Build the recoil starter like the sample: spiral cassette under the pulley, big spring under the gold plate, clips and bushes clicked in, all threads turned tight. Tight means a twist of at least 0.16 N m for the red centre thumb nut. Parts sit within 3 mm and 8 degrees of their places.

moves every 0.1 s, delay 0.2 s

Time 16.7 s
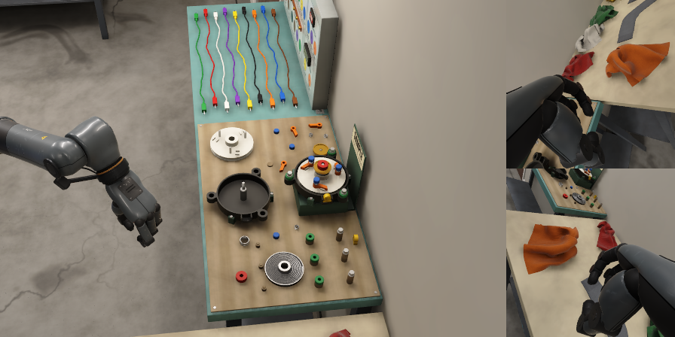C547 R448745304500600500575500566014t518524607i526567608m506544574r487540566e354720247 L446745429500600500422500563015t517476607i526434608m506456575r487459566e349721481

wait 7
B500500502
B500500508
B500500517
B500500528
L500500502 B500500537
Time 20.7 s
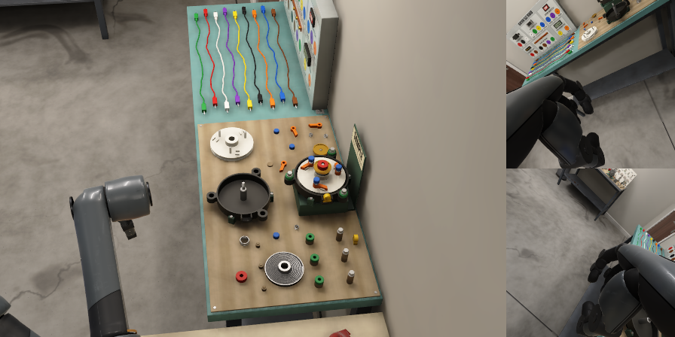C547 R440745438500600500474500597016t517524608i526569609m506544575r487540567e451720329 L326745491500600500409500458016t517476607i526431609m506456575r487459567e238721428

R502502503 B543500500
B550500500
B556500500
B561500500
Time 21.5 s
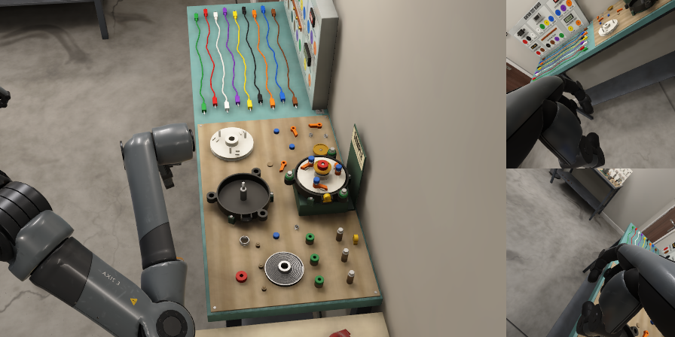C547 R457745475500600500474500597016t517524608i526569609m506544575r487540567e468721365 L344745528500600500409500458016t517476607i526431609m506456575r487459567e255721464

B569500500
B569500500
B566500500
B562500500
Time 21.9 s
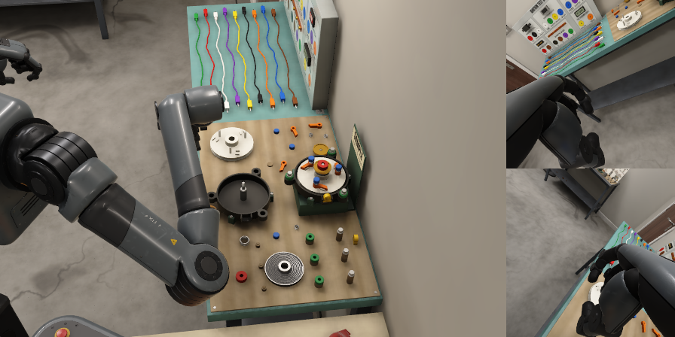C547 R470745502499600500474500597016t517524608i526569609m506544575r487540567e481721393 L357745555500600500409500458016t517476607i526431609m506456575r487459567e268721491

B556500501
R499499498 B550500501
B543500500
B536500500
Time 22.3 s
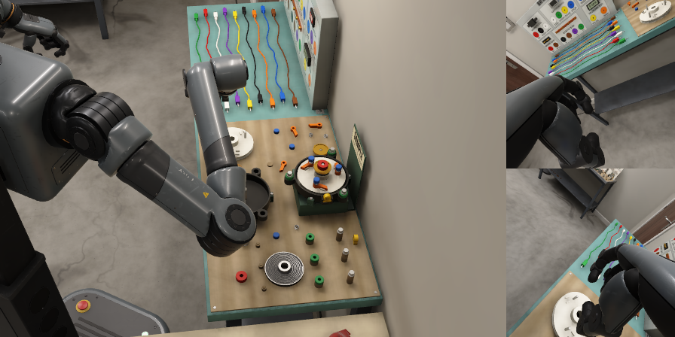C547 R482745527499600500474500597016t517524608i526569609m506544575r487540567e492721417 L368745580500600500409500458016t517476607i526431609m506456575r487459567e279721516

B528500500
B518500500
B509500500
B502500497
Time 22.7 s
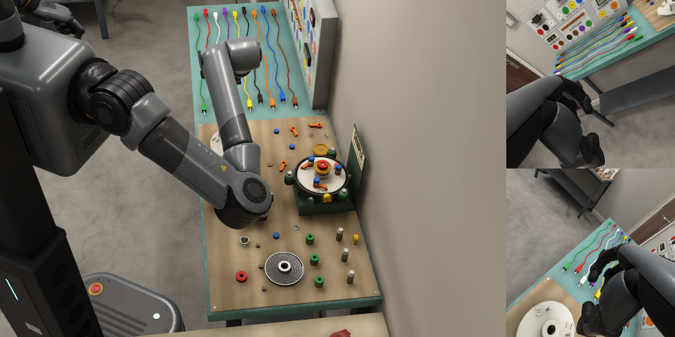C547 R488745542499600500474500597016t517524608i526569609m506544575r487540567e499721432 L375745594500600500409500458016t517476607i526431609m506456575r487459567e286721530

L499498497 B500500491
B500500481
B500500470
R502501501 B500500460
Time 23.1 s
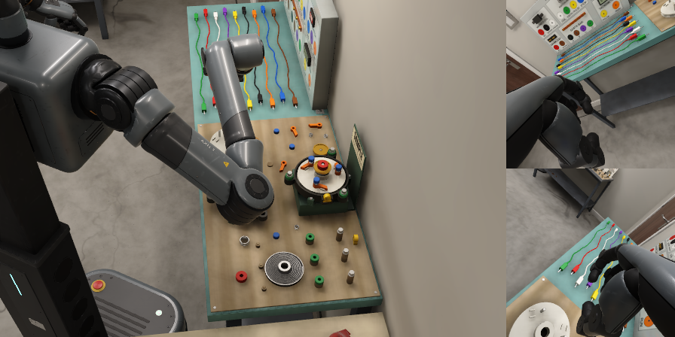C547 R489745542500600500475500597016t517524608i526569609m506544575r487540567e499721433 L376745596500600500409500458016t517476607i526431609m506456575r487459567e287721533

L502500500 B500500452
R500500498 B500500445
L500499499500501500500 B500500439
B501500433
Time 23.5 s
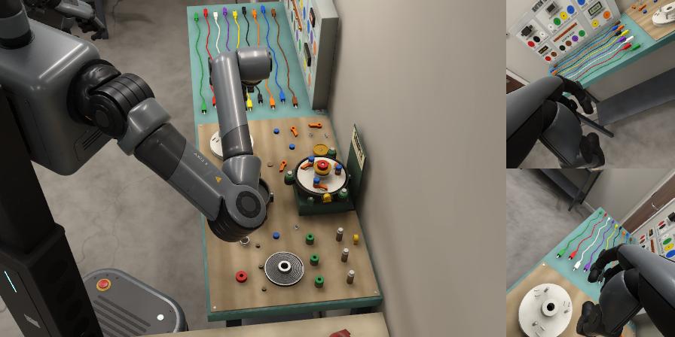C547 R497745531499600500485500599016t517524608i526569609m506544575r487540567e495720421 L391745597500600500405500469016t517476607i526431609m506456575r487459567e295721544

R501500500 B501500428
R501500500500501500500 L501501500 B500500423
L501500499 B500500419
B500500417
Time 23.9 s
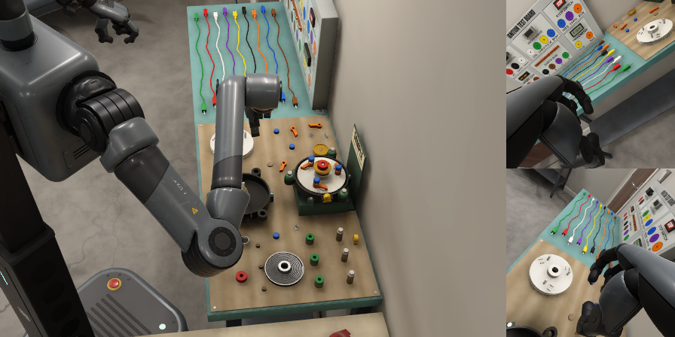C547 R506745511500600500502500600016t517524608i526569609m506544575r487540567e483720401 L412745594500600500401500486016t517476607i526431609m506456575r487459567e311721560

B500500417
B500500417
B501500419
B501500422
